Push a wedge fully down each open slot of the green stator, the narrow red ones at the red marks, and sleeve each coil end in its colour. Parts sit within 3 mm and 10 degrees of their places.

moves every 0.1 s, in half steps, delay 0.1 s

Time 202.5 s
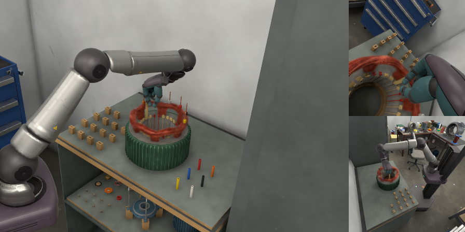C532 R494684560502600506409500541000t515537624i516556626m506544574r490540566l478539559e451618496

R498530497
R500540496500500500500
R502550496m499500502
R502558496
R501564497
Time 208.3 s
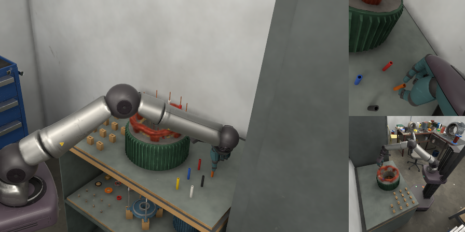C532 R554722519499600500512501599003t515534624i516560625m506543574r490540566l478539559e475636480

Rt500504500
Rt500504500i501495500
R497500499t500502499i500498499
Rt501506498i501494498m500500498r500500498l501500499
Rt501507497i501493497m500500497r500500497l501500497
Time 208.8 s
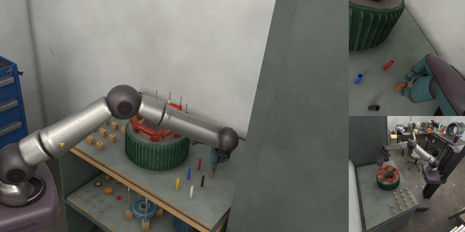C532 R554723519499600500512500599000t515536625i516557626m506543574r490540566l478539559e475636480

Rt501508498m500500497
R499494498m500500497r500500497
R499476498m500500497r500500497l500500498
R499450498m500500497l500500498
R497418499502494499500m500500497r500500497l500501498
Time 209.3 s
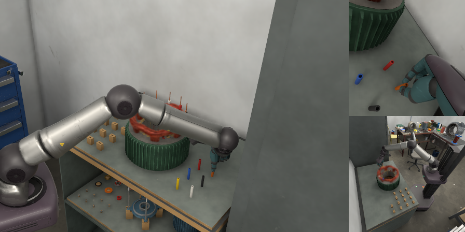C532 R554721519499600500512500599000t515537624i516556625m506544570r490540561l479539555e474635479

R493392504502488499500e484474500
R487370510502482499500m500500497r500501498l500501498e482474501
R478356517503478501500e480474502
R466354524503476501500
R453356534503474501500m500501498r500501499l500501499
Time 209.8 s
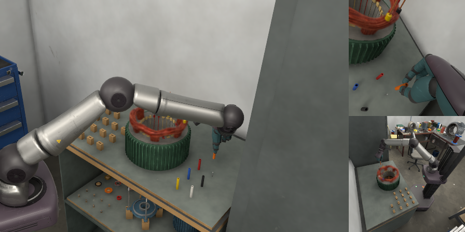C532 R552696521500600501501499600000t515537624i516556625m506544566r490541558l478541553e469628479

R438366549501474502500
R426376559501474502500
R414392571501474502500
R403408577503474501500
R394426584503476501500
